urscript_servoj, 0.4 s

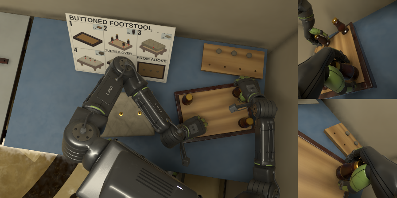R joints 36 30 -40 88 48 -63 -8, 545 -140 73, 1 -1 -100, 76 65 0, 52, tips 15 13 124, 21 80 126, 4 80 126, -12 81 122, -27 83 109. L joints 57 15 -103 123 14 -83 76, 294 -67 73, 5 2 -100, -80 60 -3, 53, tips 15 -13 124, 21 -80 125, 4 -80 125, -12 -81 122, -28 -83 110. Torso joints 452. Base. Camera 129 47 1236, 15 10 -98, 55 -83 0
servoj([0.6358, 0.5181, -0.7028, 1.5408, 0.8313, -1.0993, -0.1320]) # right
rq_move(117) # right
set_thumb([0.015, 0.013, 0.124]) # right
set_index([0.021, 0.080, 0.126]) # right
set_middle([0.004, 0.080, 0.126]) # right
set_ring([-0.012, 0.081, 0.122]) # right
set_little([-0.027, 0.083, 0.109]) # right
servoj([0.9981, 0.2634, -1.8035, 2.1410, 0.2376, -1.4403, 1.3282]) # left
rq_move(115) # left
set_thumb([0.015, -0.013, 0.124]) # left
set_index([0.021, -0.080, 0.125]) # left
set_middle([0.004, -0.080, 0.125]) # left
set_ring([-0.012, -0.081, 0.122]) # left
set_little([-0.028, -0.083, 0.110]) # left
set_torso([0.452])
set_base([0.000, 0.000, 0.0000])

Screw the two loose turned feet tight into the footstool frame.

servoj([0.6572, 0.5145, -0.6976, 1.5234, 0.8612, -1.1315, -0.1329]) # right
rq_move(144) # right
set_thumb([0.015, 0.018, 0.125]) # right
set_index([0.021, 0.075, 0.126]) # right
set_middle([0.004, 0.075, 0.126]) # right
set_ring([-0.012, 0.076, 0.122]) # right
set_little([-0.027, 0.077, 0.109]) # right
servoj([1.0167, 0.2839, -1.7646, 2.1500, 0.3184, -1.4077, 1.3064]) # left
rq_move(145) # left
set_thumb([0.015, -0.019, 0.124]) # left
set_index([0.021, -0.075, 0.125]) # left
set_middle([0.004, -0.075, 0.125]) # left
set_ring([-0.012, -0.076, 0.122]) # left
set_little([-0.028, -0.076, 0.110]) # left
set_base([0.000, 0.000, 0.0001])
